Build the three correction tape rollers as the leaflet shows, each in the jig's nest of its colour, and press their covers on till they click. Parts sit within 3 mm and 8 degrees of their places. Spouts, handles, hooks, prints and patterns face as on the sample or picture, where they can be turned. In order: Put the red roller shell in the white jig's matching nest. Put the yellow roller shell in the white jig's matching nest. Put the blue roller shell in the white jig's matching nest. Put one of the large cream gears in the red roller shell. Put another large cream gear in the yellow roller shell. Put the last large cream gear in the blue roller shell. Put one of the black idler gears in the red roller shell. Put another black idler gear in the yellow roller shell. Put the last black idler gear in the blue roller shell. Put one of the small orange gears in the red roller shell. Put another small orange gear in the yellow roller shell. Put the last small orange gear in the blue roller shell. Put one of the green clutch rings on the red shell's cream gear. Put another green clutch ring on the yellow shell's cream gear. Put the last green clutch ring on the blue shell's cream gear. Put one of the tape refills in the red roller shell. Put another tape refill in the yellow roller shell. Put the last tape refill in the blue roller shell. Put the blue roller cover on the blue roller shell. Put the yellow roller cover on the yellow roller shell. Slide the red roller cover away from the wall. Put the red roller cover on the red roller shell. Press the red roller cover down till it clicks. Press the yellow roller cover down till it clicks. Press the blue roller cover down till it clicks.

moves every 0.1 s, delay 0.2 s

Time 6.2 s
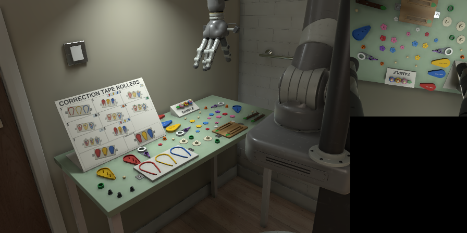C523 R541565553500600500435500424152t500407676i530620661m500590678r470620661e620489494

hold
R498505484t500508500m500493500
R495510466t500512500m500488500
R492513455t500511500m500489500e510496489
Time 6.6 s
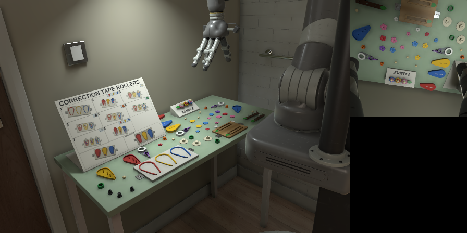C523 R540566550500600500435500424152t500409676i530624658m500589678r470624658e621489493

R488516451t500509499m500490499e509497492
R485518450t500508499m500490499e504498495
R482518450t500507500m500489500e499498499
R480518451t500507500m500488500
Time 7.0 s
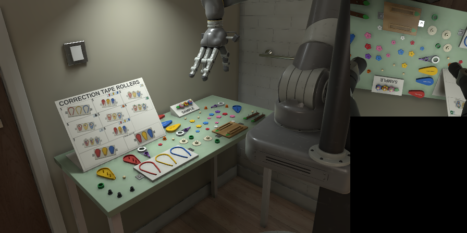C523 R536572532500600501434501424131t500421676i530624658m500575678r470624658e624487490

R479518452t500507500m500488500
R479519452t500507500m500488500
R478518452t500508500m500488500
R479517455499496501500t500508499m500488500
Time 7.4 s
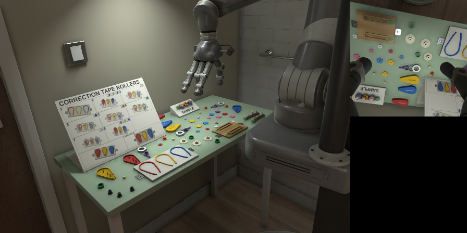C523 R526581508501600501434501425106t500430676i530624658m500559678r470624658e619485490

R479517458499491501500t500509500m500488496
R479517459498485501500t500509500m500488490
R477517458498478501500t500510500m500487484
R474518457498475501500t500510500m500492489
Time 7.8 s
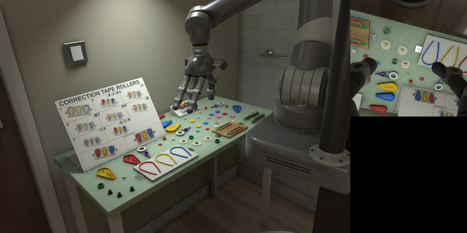C523 R516589489500600500445500417081t500439676i530624658m500543674r470624658e608484494

R470519458498474501500t500510500m500496493
R468519463498475501500t500511493m500498496e453502506
R468517469498476501500t500512489e453502502
R465516475498477501500t500512484
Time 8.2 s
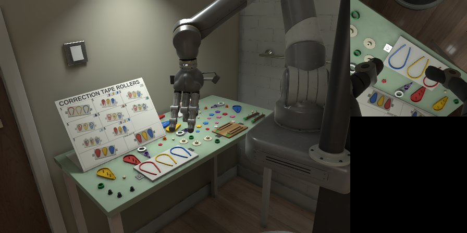C523 R504597471501600498480498402061t500450675i530624658m500534662r470624658e589485499

R461516482498478501500t500511491m500497499
R457515489498478501500t500498500m500501500
R452512500498476501500t500499499m500501500
R449511511498474501500t500500495
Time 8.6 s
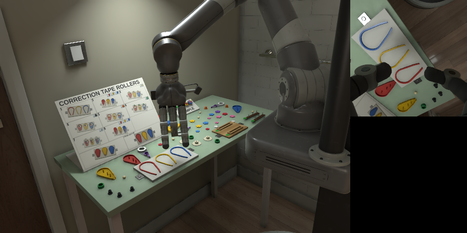C523 R487604463502600496514495401046t500463662i530624658m500532660r470624658e566491503

R449510520498474500500t500505497i500500499m500494498r500500499
R451510525499474500500t500498502i500501499m500500501r500501499e464530508
R454511525499475500500t500501499m500501500e466530505
R459514523500478500500t500500498m500503501e468527501
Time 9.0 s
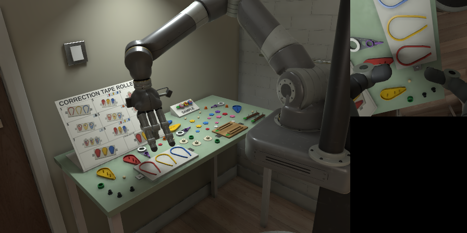C523 R465609471505600493552492415044t500464660i530621660m500531659r470621660e548504507

R469517517500483501500i500504496r500504496
R481516510500489501500i500503497r500503497
R492509505i500503497r500503497
R498502502i500504496
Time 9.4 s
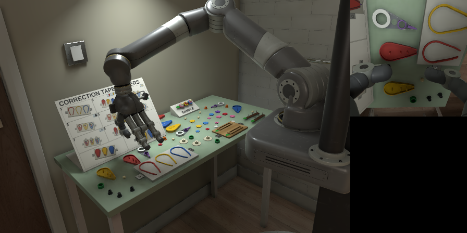C523 R451616478507600493573490432046t500464658i530622659m500533660r470622659e536515507

Ri500504496r500504496
hold
hold
R499513501
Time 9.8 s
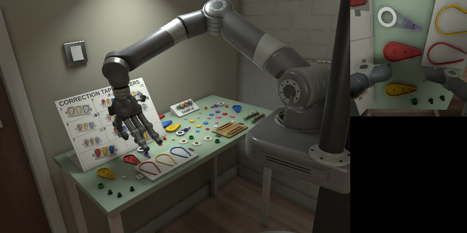C523 R451617479507600494573491432046t500464658i530622659m500533660r470622659e536515508

R498526501
R497529501
R498524501
R499517501
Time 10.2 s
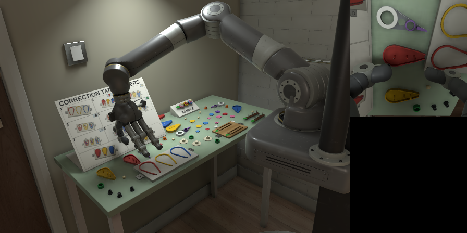C523 R450625479507600494573491432046t500464658i530622659m500533660r470622659e534520508

R500511500
R500505500
hold
hold
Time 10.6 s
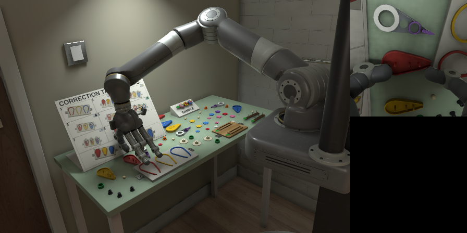C523 R449631479507600494573491432046t500464658i530622659m500534660r470622659e532522509

R498505498m500501500
R497510496e496509501
R498510497
R500508499
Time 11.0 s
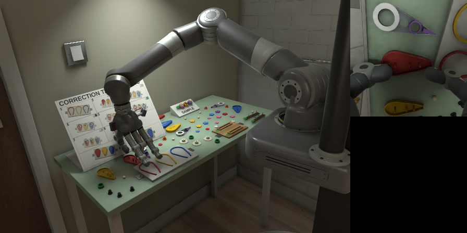C523 R449633478506600494573491432047t500464658i530622659m500534660r470622659e531524509

R501505500
R500503500
R500501501
hold
